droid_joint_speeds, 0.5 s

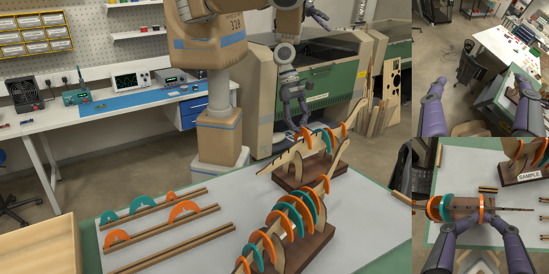R joints 102 17 -134 120 -72 -24 -37, 371 -301 205, 31 -33 -89, -68 -73 3, 0, tips 0 -7 145, 0 9 146. L joints 39 78 -19 142 -60 -21 -123, 425 294 437, 78 -35 -52, -12 -90 43, 126, tips 0 75 146, 0 -74 147. Torso joints 737. Base. Camera 381 -1117 619, -33 81 -49, 94 35 -6

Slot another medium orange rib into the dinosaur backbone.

[-0.01, 0.01, -0.01, 0.00, 0.01, -0.02, -0.01, 1.00, 0.000, 0.000, 0.000, 0.000, 0.000, 0.000, 0.00, 0.00, 0.00, 0.00, 0.00, 0.00, 0.00, 0.00, 0.000, 0.000, 0.000, 0.000, 0.000, 0.000, 0.000, 0.000, 0.000, 0.000]
